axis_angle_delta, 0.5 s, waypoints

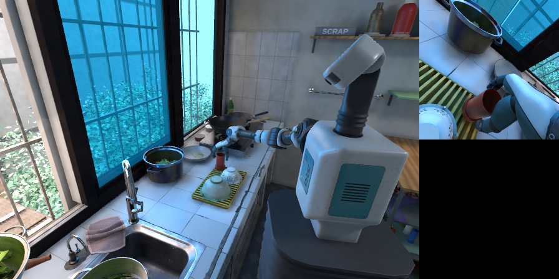R 376 -725 109, 0 1 -100, 96 -27 0, 72, tips 15 3 124, 24 90 125, 6 90 125, -10 41 63, -22 40 56. Base. Camera 271 578 819, 12 -90 -41, -99 -14 2

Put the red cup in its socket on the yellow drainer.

position: 0.0 -0.1 7.9; rotation: -0.61 0.29 -0.74 0.6; gripper: 7.3; thumb: 0.0 0.0 0.0; index: 0.0 0.0 0.0; middle: 0.0 0.0 0.0; ring: 0.0 0.0 0.3; little: 0.1 0.0 0.3
base: 0.0 0.0 0.0
